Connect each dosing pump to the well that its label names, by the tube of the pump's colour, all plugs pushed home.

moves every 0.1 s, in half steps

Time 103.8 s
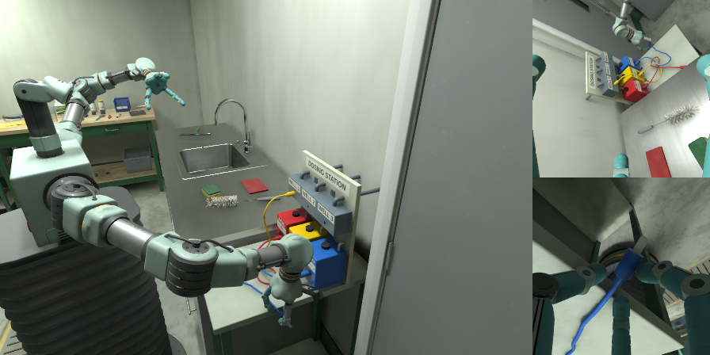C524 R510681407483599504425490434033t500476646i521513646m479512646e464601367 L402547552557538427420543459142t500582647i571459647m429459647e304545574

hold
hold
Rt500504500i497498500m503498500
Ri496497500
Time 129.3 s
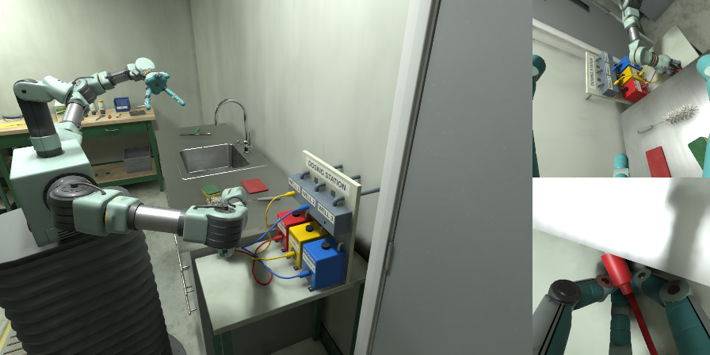C524 R461679472478597500597522513000t500493646i505503644m497501645e474603404 L402547553557538427420543459142t500582647i571459647m429459647e304545574

R485500467500480500500
R482498459500476500500
R483496456500474500500
R484494458500472500500
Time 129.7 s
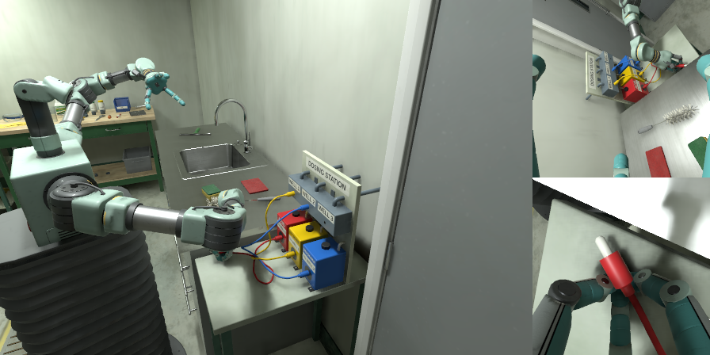C524 R458679467478597497594522525000t500493646i505503644m496501645e474602401 L402547553557538427420543459142t500582647i571459647m429459647e304545574

R487494466500476500500
hold
hold
hold
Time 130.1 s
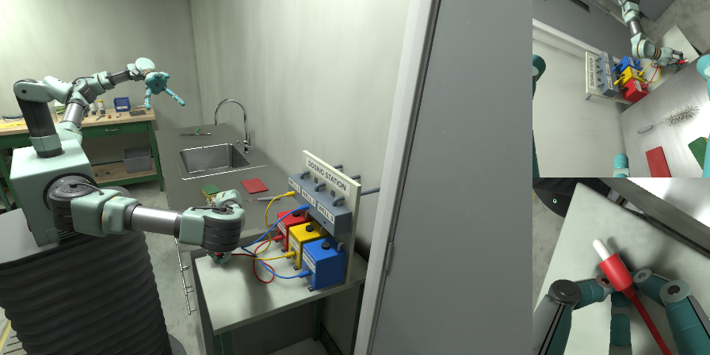C524 R457679463478597495592522533000t500493646i505503644m496501645e474601398 L402547553557538427420543459142t500582647i571459647m429459647e304545574

hold
Rt500531474i467481464m537480459
Rt500514489i483490485m519490482
Rt500492498i506504499m493505498
Rt500484501i516510503m483512502
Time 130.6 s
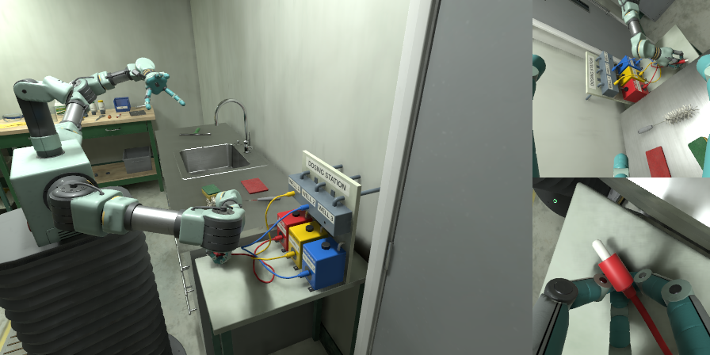C524 R457678463478597495592522533000t500490645i506503643m495501644e474601398 L402547553557538427420543459142t500582647i571459647m429459647e304545574

Rm484512503
Ri511506503
Rm493504501
Ri503502500m494503501
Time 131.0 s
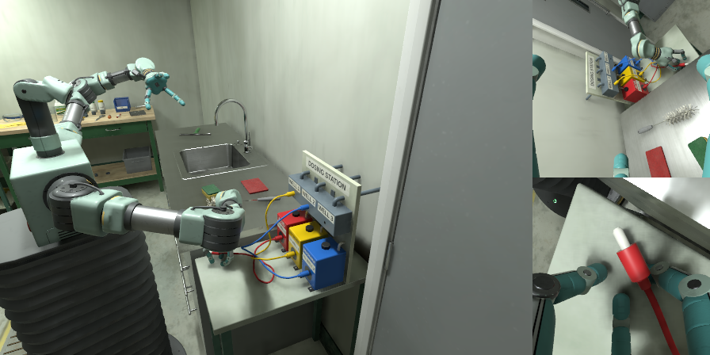C524 R457678463478597495592522533029t500476647i520512646m482511646e474601398 L402547553557538427420543459142t500582647i571459647m429459647e304545574

Ri503501501
Rm495503502
hold
Rm496503502
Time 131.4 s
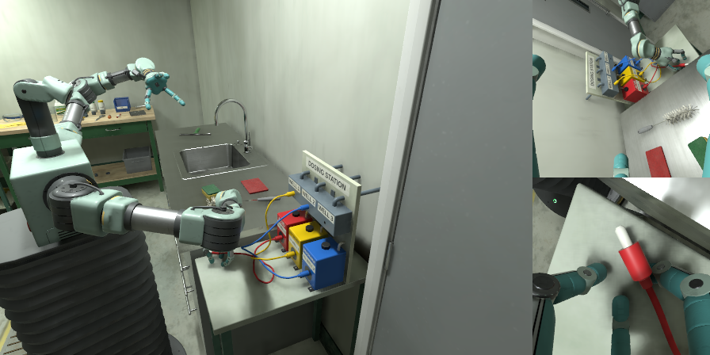C524 R457678463478597495592522533032t500476647i521512647m479511646e474601398 L402547553557538427420543459142t500582647i571459647m429459647e304545574

R498500497499500498500m496504502
R497498495498502494500i502501500
R495498496497504488500m496504502
R494496494497504485500
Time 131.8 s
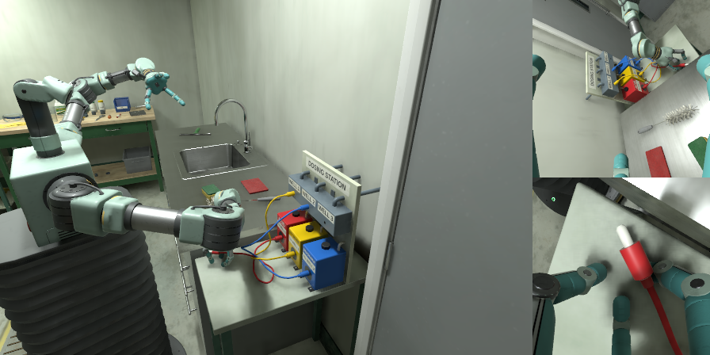C524 R457678463481598495592520532034t500476647i522513647m479513646e474600399 L402547553557538427420543459142t500582647i571459647m429459647e304545574

R494496494498504482500i499500500
R494496494499504484500i499499500
R495496496498504487500m500499500
Ri499499500m502498499
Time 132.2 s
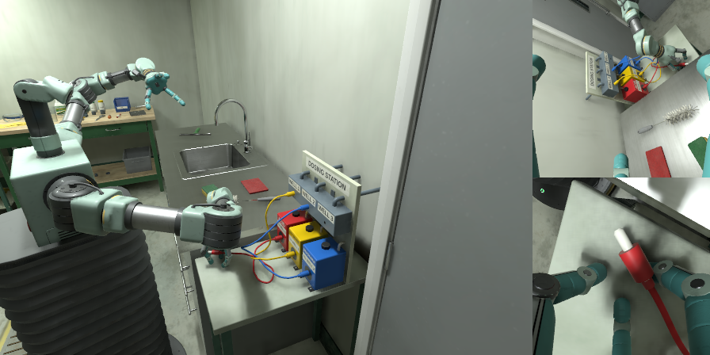C524 R456678463490599494595512530036t500476647i522513647m476515648e474599399 L402547553557538427420543459142t500582647i571459647m429459647e304545574

Rm503498499
Rm502498499
hold
hold
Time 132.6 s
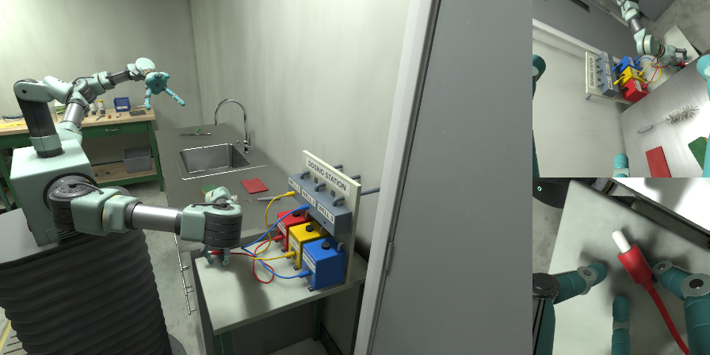C524 R456678463491599493595511529033t500476647i521512647m478512647e474599400 L402547553557538427420543459142t500582647i571459647m429459647e304545574

R498492497512500497500
R497486495526500492500
R497480495537504490500
R498474497539508491500
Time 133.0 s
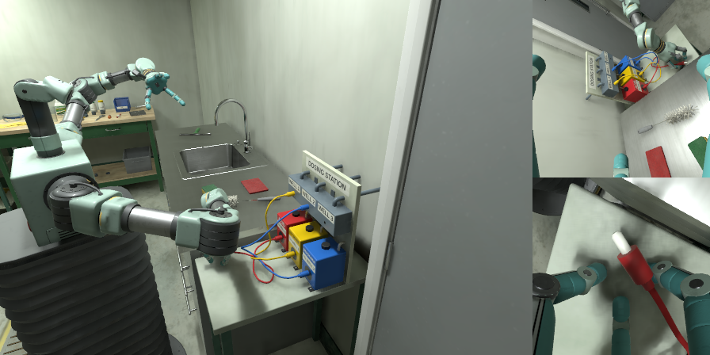C524 R456676463495600507596503529033t500476647i521512647m478512647e473600393 L402547553557538427420543459142t500582647i571459647m429459647e304545574

R499468503530510494500
R502464511515512497500
R504462517497512502500
R504464521484512506500
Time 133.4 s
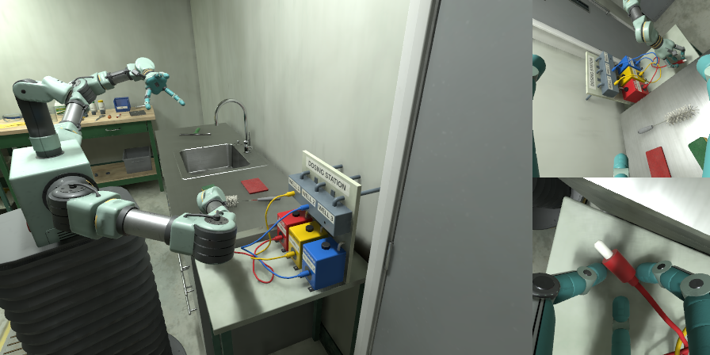C524 R457671465497599515597500523033t500476647i521512647m478512647e472599387 L402547552557538427420543459142t500582647i571459647m429459647e304545574

R503472515483508504500
hold
R497492499
hold
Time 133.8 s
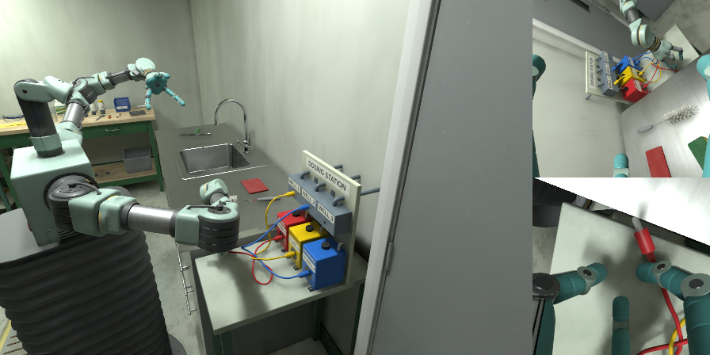C524 R457668466496600509598502521033t500476647i521512647m478512647e473597393 L402547553557538427420543459142t500582647i571459647m429459647e304545574

hold
hold
R502502503500504500500t500503499i496498499m504498499
R505504511498510501500t500511496i486492494m514492494
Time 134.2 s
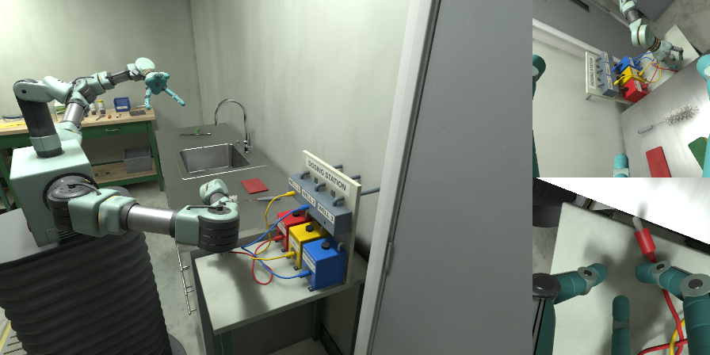C524 R457668466496600509598502520029t500478646i519511646m480511646e473597393 L402547553557538427420543459142t500582647i571459647m429459647e304545574

R512510521496520501500t500504498i495497498m505498498
R516514528493528500500t500511496i487493494m513493494
R518518531493530500500t500495502i506504503m494503503
R517520529493528500500t500494503
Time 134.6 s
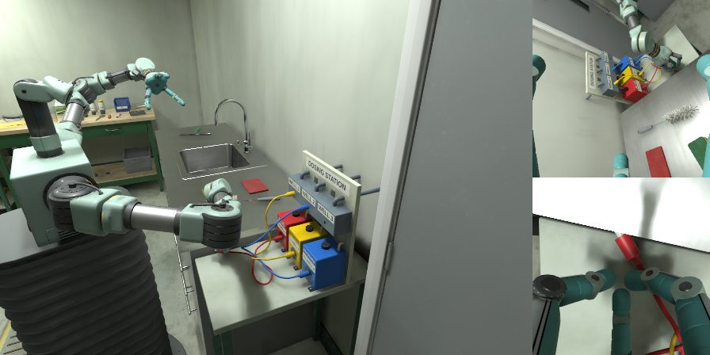C524 R460671471496600506600503505015t500483645i512508644m487507644e474598399 L402547553557538427420543459142t500582647i571459647m429459647e304545574

R510522522494520499500i509505504
R504524514497512499500
R499526506m499501501
R498526501
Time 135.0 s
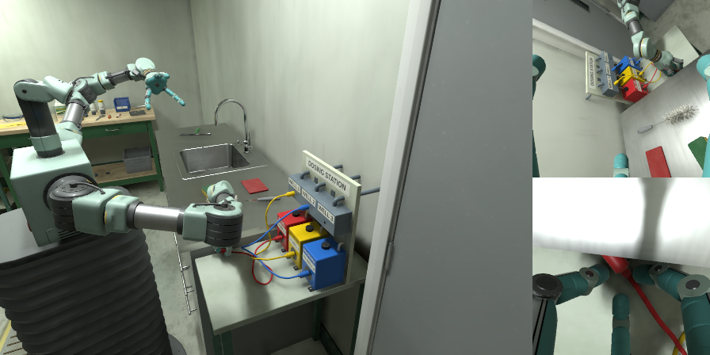C524 R461675473497600504600503498027t500478647i518511646m481511647e474601403 L402547553557538427420543459142t500582647i571459647m429459647e304545574

R497520499
R497514499
hold
R499502498
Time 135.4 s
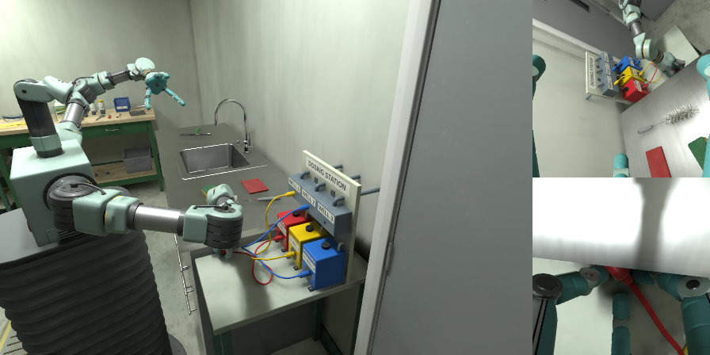C524 R461678474497600504600503498027t500478647i519511646m481511647e474603403 L402547553557538427420543459142t500582647i571459647m429459647e304545574

hold
hold
hold
R496498491500492500500t500505500i497498500m504498500
R493496486500482500500i496497500m505497500
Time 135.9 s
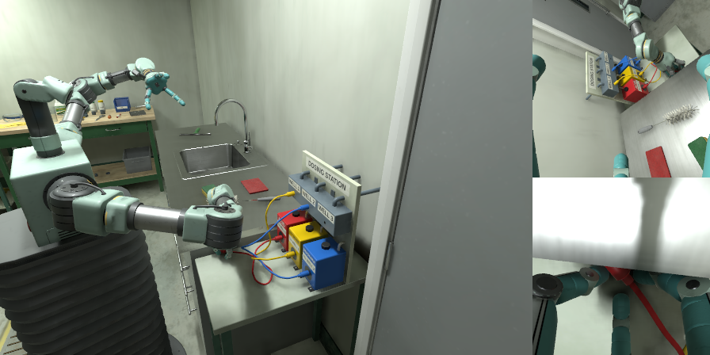C524 R461678473497600504600503499026t500479647i518511646m482510647e474603403 L402547553557538427420543459142t500582647i571459647m429459647e304545574

R491496479500472500500t500506500m505497500
R491496479500470500500t500506500i496497500m505497500
R492498484500478500500t500501500i501500500m505497500
Ri501500499m505497499
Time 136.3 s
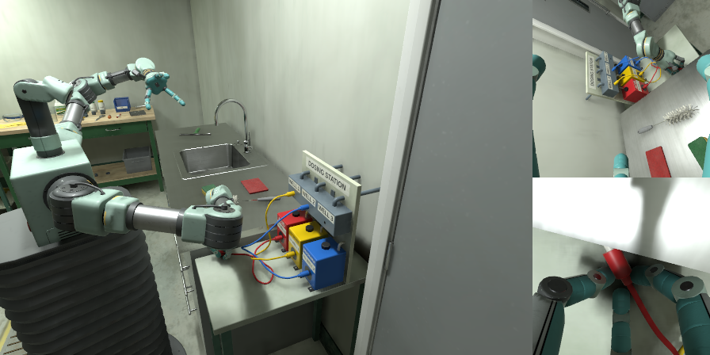C524 R460678471496600503599503514016t500484647i516510647m488507647e474601401 L402547553557538427420543459142t500582647i571459647m429459647e304545574

Rm505497499
Rm505497500
hold
Rm504498500
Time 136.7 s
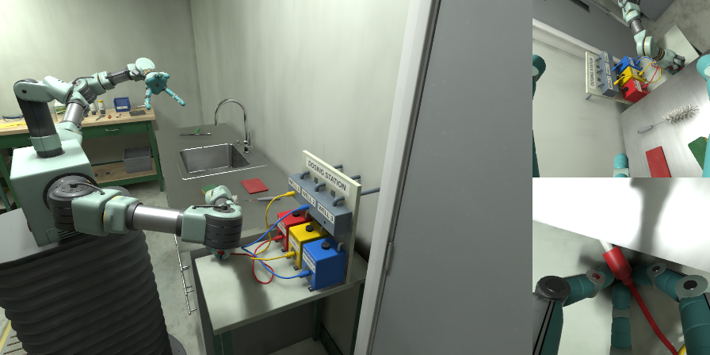C524 R459678470496600503599503516013t500484647i517510646m493504647e474601401 L402547553557538427420543459142t500582647i571459647m429459647e304545574

Rt500515493i483490491m516491488
Rt500528482i468481475m530483470
Rt500535473i459476460m537479455
Rt500531475m535481458
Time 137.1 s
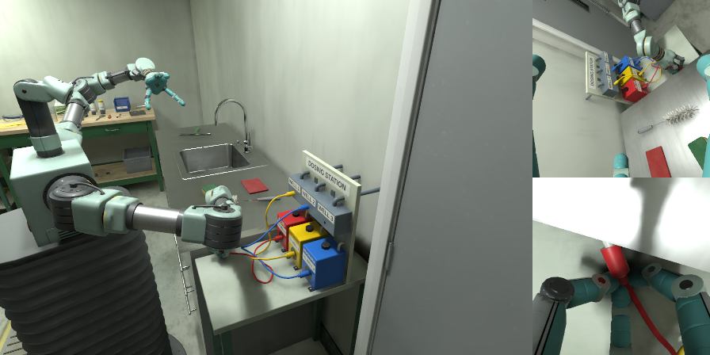C524 R459678470496600503599503515001t500491643i514505644m499500643e474601401 L402547553557538427420543459142t500582647i571459647m429459647e304545574

Rt500530477i461480463m534481460
hold
hold
R500494493
R501486487
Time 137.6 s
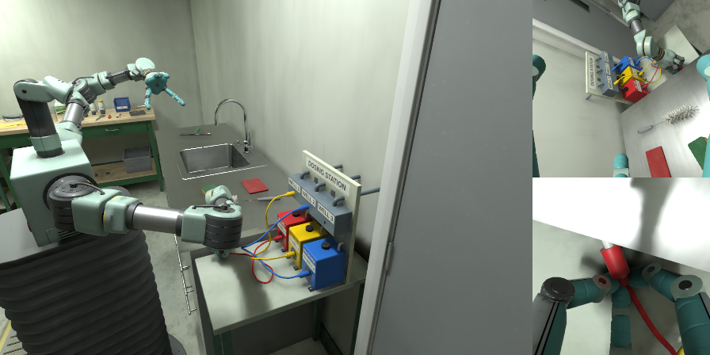C524 R459678470496600503599503515000t500492643i513505644m498500643e474601401 L402547553557538427420543459142t500582647i571459647m429459647e304545574

R503468479500504500500
R506448472500508500500
R508422473501520502500
R512400475501534502500
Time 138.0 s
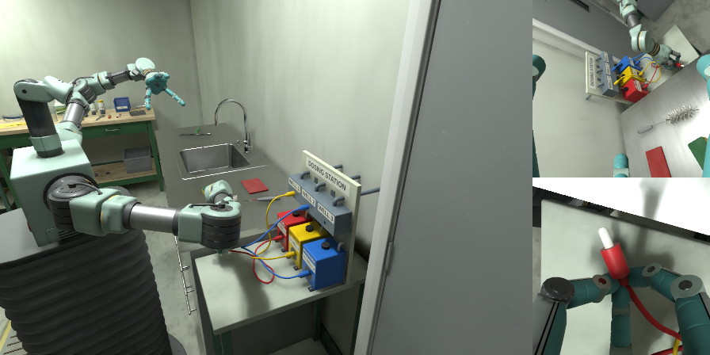C524 R461669466496600504599504509000t500492643i513505644m498500643e474597397 L402547553557538427420543459142t500582647i571459647m429459647e304545574

R516388477502546503500
R522386476501556504500
R530396473501562504500
R533406471502566503500
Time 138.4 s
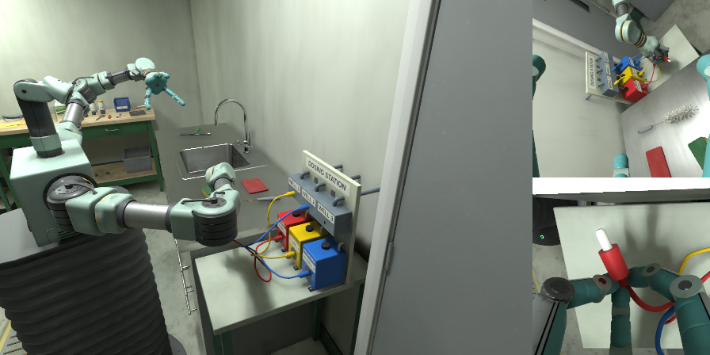C524 R465652463495600506598506479000t500492643i513505644m498500643e473589390 L402547553557538427420543459142t500582647i571459647m429459647e304545574

R538418467502566503500
R540428466502566503500
R544434466504566502500
R546442464503566501500
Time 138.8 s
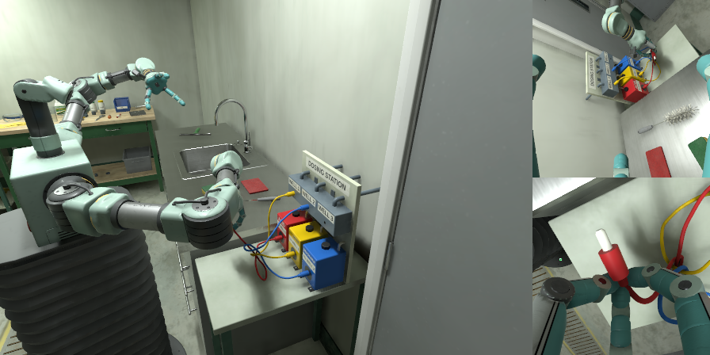C524 R471640458497599509583508445000t500492643i513505644m498500643e471585383 L402547553557538427420543459142t500582647i571459647m429459647e304545574

R548448463503566501500
R549452462503566501500
R552456463503566501500
R552460463503566501500
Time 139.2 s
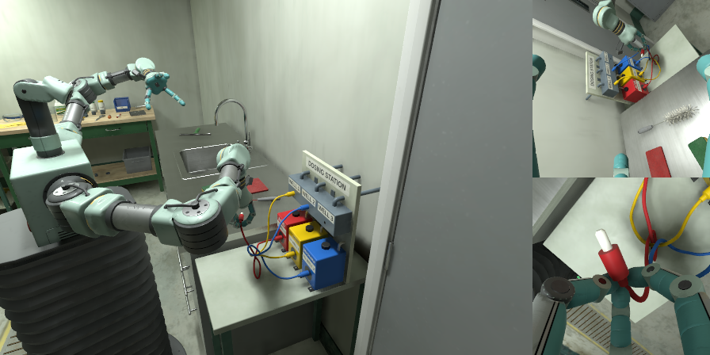C524 R480633452500599512557510418000t500492643i513505644m498500643e469583376 L402547553557538427420543459142t500582647i571459647m429459647e304545574

R555464463504566499500
R555466463504566499500
R558470464504566499500i462481464
R559472463503566498500
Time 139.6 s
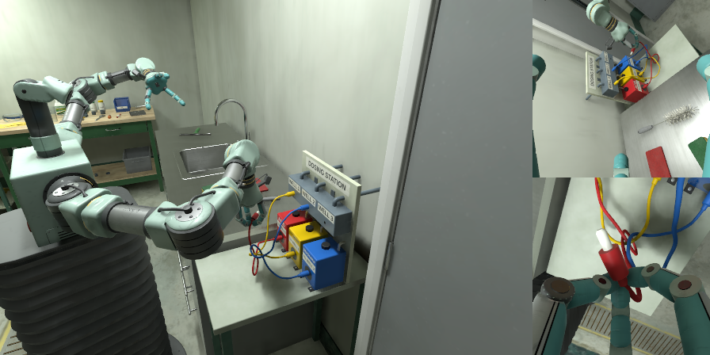C524 R489628446504599514523512404000t500492643i513505644m498500643e467582372 L402547553557538427420543459142t500582647i571459647m429459647e304545574

R562476463503566498500
R565478464503566498500
R569480466503566498500
R573482468502566496500
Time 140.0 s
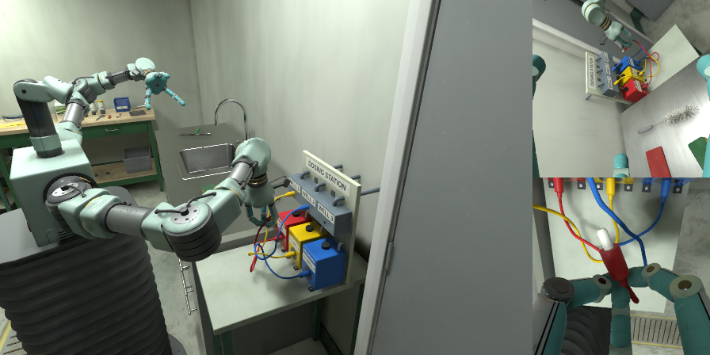C524 R501625441510599513487514402000t500492643i513505644m498500643e466582370 L402547553557538427420543459142t500582647i571459647m429459647e304545574

R578486469502564496500
R583488473502564496500
R590494476502560496500
R594498483502554496500
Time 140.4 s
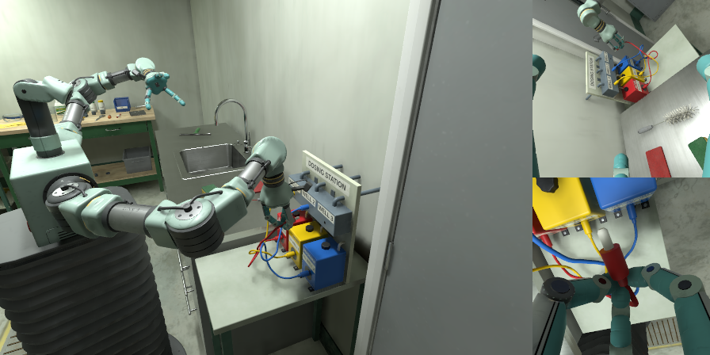C524 R515624437516598510453516413000t500492643i513505644m498500643e467581373 L402547553557538427420543459142t500582647i571459647m429459647e304545574

R595504492501540497500
R588506499501528497500
R570506504
R549506506
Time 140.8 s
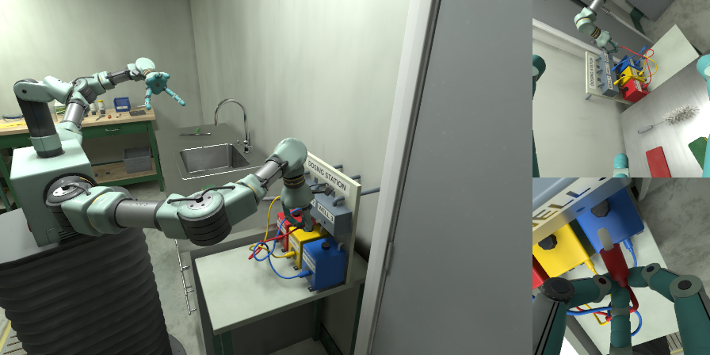C524 R529625437518598508441517421000t500492643i513505644m498500643e470581381 L402547553557538427420543459142t500582647i571459647m429459647e304545574

R527502504
hold
hold
hold
hold
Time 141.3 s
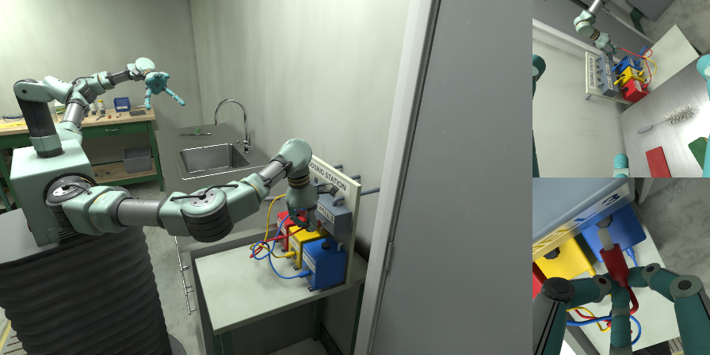C524 R531625437518598508441517421000t500492643i513505644m498500643e471581384 L402547553557538427420543459142t500582647i571459647m429459647e304545574

hold
R497498499499498503500
R497498499497494507500
R497500502493488512500
R498502504489480517500
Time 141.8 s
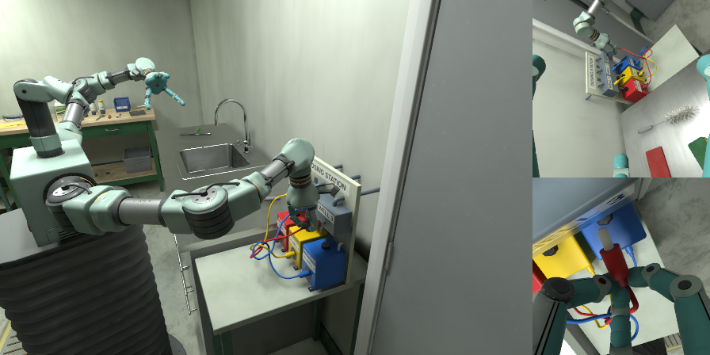C524 R531626437514599506443513419000t500492643i513505644m498500643e471581385 L402547552557538427420543459142t500582647i571459647m429459647e304545574

R496504505487478521500
R496504505488476522500
R495502503491480518500
R496500501494486513500
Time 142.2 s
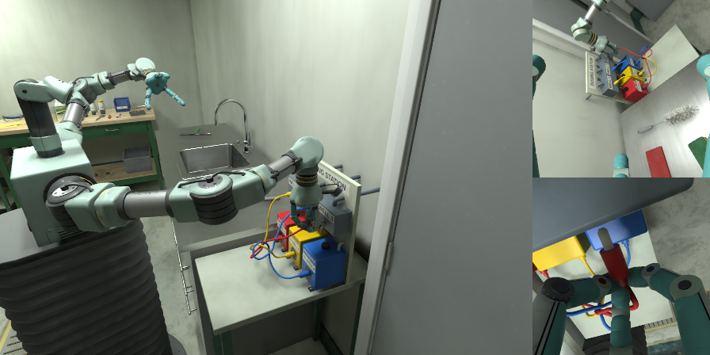C524 R531627438502600501453502412000t500492643i513505644m498500643e473578394 L402547553557538427420543459142t500582647i571459647m429459647e304545574

R496498501
hold
R496498498498498501500
hold
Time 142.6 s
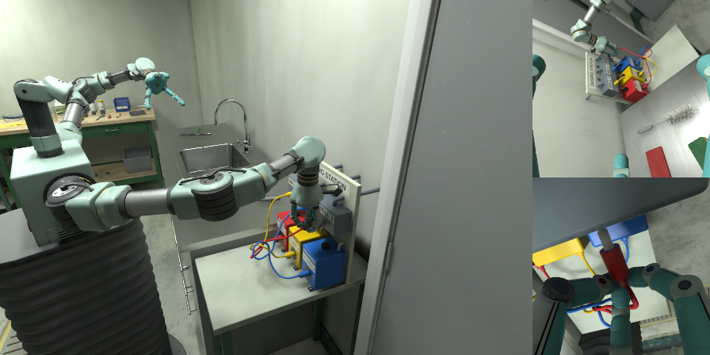C524 R531627438500600500455500411000t500492643i513505644m498500643e473577397 L402547552557538427420543459142t500582647i571459647m429459647e304545574

hold
R497496499500500500500
R497498499501500497500
R498500497504500492500
R498506494506502484500
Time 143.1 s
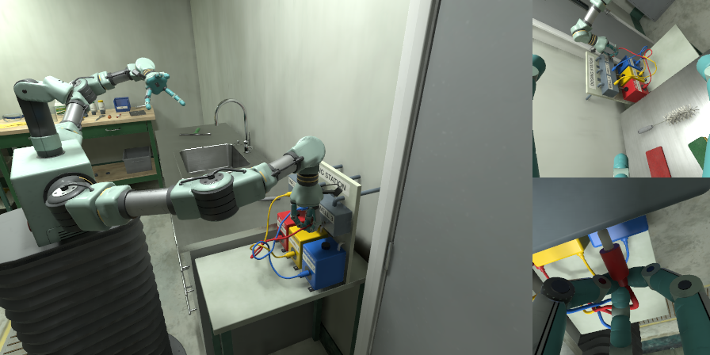C524 R531627438501600500455501411000t500492643i513505644m498500643e473577396 L402547553557538427420543459142t500582647i571459647m429459647e304545574

R501510490511502476500
R501512490513504472500
R501510490512502475500
R498504494508502480500
